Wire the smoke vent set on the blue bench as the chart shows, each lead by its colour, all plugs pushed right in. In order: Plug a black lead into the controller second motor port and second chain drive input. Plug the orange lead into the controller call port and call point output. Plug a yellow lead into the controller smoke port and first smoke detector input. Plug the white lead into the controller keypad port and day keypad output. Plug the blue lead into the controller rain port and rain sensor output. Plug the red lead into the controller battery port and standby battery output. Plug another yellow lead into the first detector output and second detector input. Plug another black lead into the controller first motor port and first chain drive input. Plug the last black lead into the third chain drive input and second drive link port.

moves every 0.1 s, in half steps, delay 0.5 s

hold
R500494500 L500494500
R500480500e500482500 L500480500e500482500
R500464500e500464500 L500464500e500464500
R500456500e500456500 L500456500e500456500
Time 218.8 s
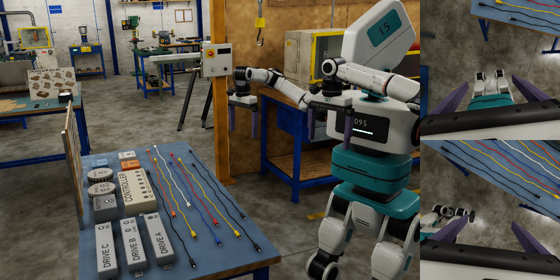C520 R532630627500600500437500578128e574580686 L599614544500600500437500578128e644562486

R500458500e500458500 L500458500e500458500
R500466500e500462502 L500466500e500462498
R500482500 L500482500e500478498
hold
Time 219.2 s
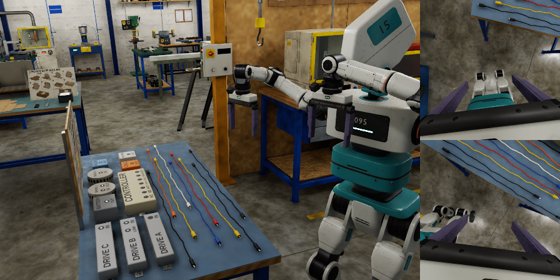C520 R532627627500600500437500578128e574579686 L598611544500600500437500578128e644561486

hold
hold
hold
R500500500
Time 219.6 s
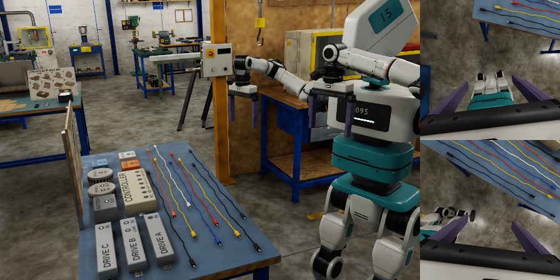C520 R532618627500600500437500578128e574569686 L599602544500600500437500578128e644551486

B500500497
B500500490
B500500480
R500500502 B500500470
B500500461
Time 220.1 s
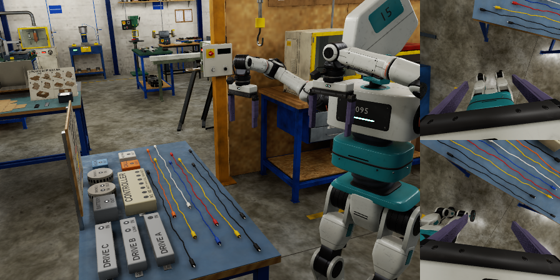C520 R532618627500600500437500578128e574569686 L599602544500600500437500578128e644551486

R500500502 L500500502 B500500453
B500500446
R502500502 B500500439
B500500434
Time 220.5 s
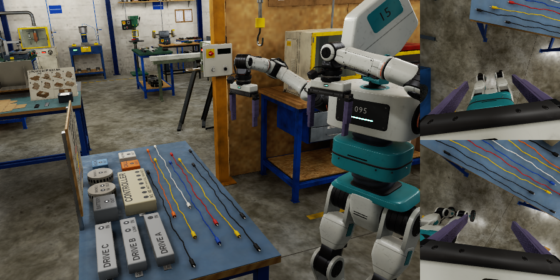C520 R534618632500600500441500581128e577569689 L597602546500600500441500581128e641550486

B500500429
B500500425
B500500422
L500500502 B500500421
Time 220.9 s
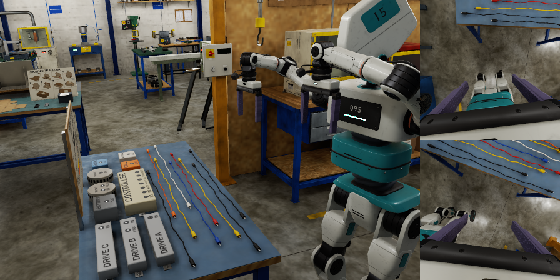C520 R542618652500600500454500589128e593569700 L592602557500600500454500589128e627550490

B501500421
B501500422
B500500424
B500500428
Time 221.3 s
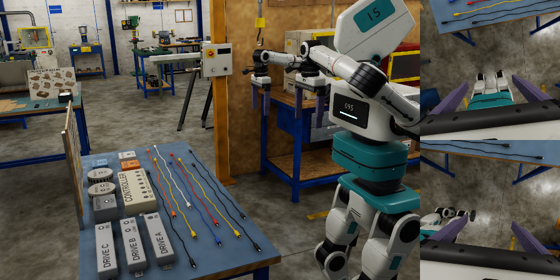C520 R560618677500600500475500597128e620569712 L587602574500600500475500597128e607550500

L500500500 B500500432
B500500437
B500500443
B500500451
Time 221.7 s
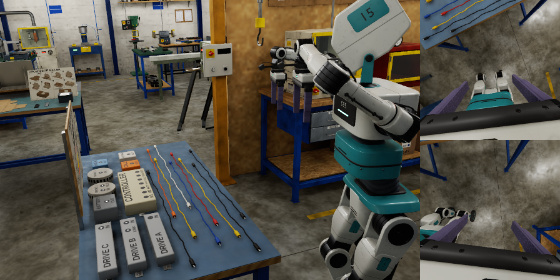C520 R585619699500600500499500600128e652569719 L586602592500600500499500600128e588550517

L500500498 B500500459
B500500467
R498500500 B500500476
B500500486
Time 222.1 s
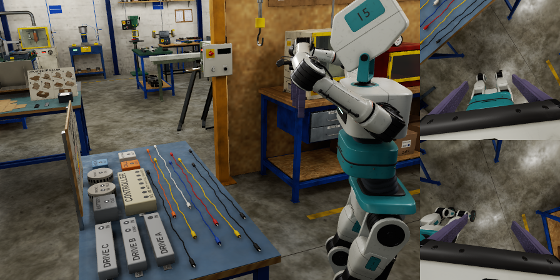C520 R610618712500600500519500598128e680569718 L589602608500600500519500598128e575550534

R498500498 L500500498 B501500495
B506500499
B516500498
B527500496
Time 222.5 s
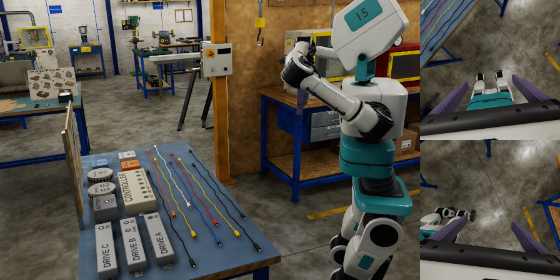C520 R626618717500600500531500595128e697569715 L592602616500600500531500595128e569551546

B536500495
B545500494
L498500500 B552500493
B558499492
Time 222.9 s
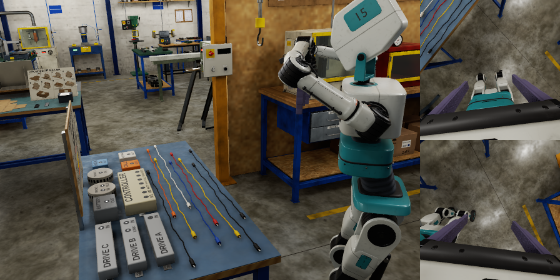C520 R626618718500600500533500595128e699569714 L592602617500600500533500595128e567551548

B562499491
B565499491
B566500491
B566500491
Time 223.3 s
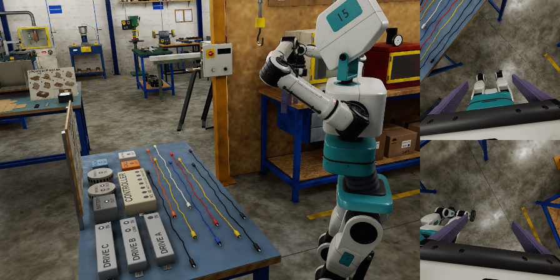C520 R612618725500600500534500594128e687569718 L576602624500600500534500594128e552551554

B563500491
B559499492
B553499493
B546500494
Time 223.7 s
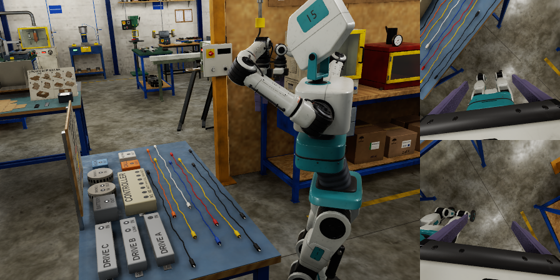C520 R589618736500600500537500593128e665569727 L550602637500600500537500593128e526551567

B537500495
B528500496
B519500497
hold
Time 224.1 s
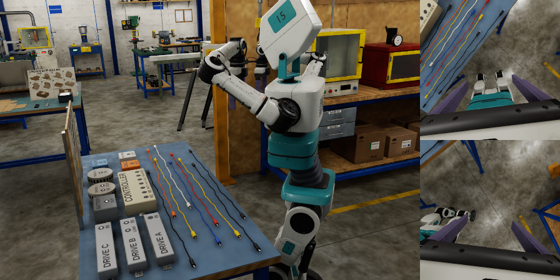C520 R567619747500600500539500592128e642569736 L525602649500600500539500592128e499551580

B502500505
B502500515
B505500527
R494502501 B508500538
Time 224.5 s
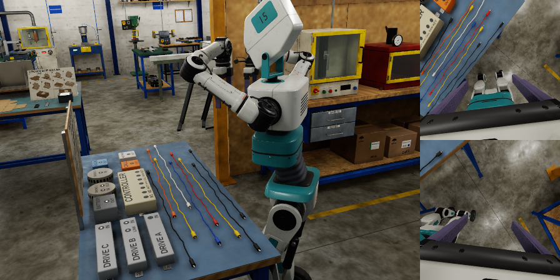C520 R555619753500600500540500591128e628569743 L512602656500600500540500591128e482551588

B511500549
R498498500 L500500498 B512501558
B513501565
R498500498 B514501570
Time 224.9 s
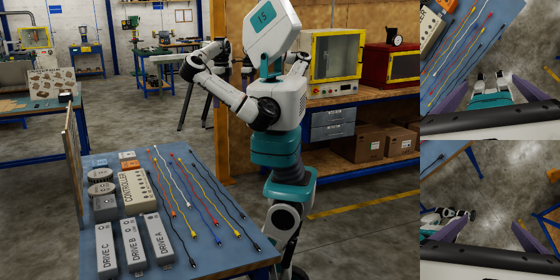C520 R550618753500600500538500593128e624569744 L510602654500600500538500593128e481551588

B515501574
B515501575
L500500498 B514501574
B513501572
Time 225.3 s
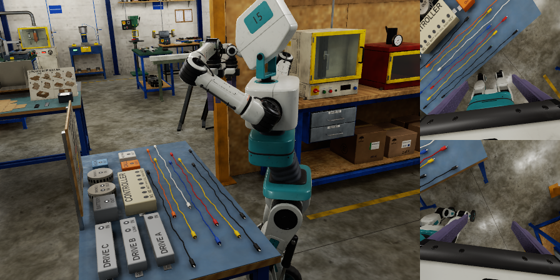C520 R524618749500600500523500597128e601569751 L500602645500600500523500597128e482551575

B513501568
B512501561
B510500553
B508500543
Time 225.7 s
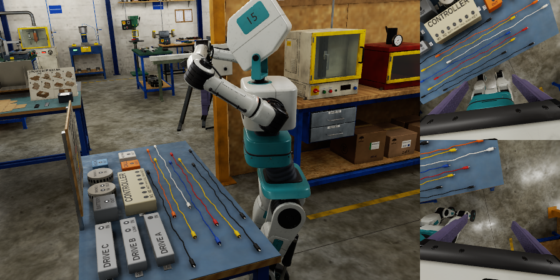C520 R489619735500600500500500600128e564569755 L490602628500600500500500600128e488551557

R502500502 B506500532
R502500502 L500500502 B504500520
B502500509
R502500502
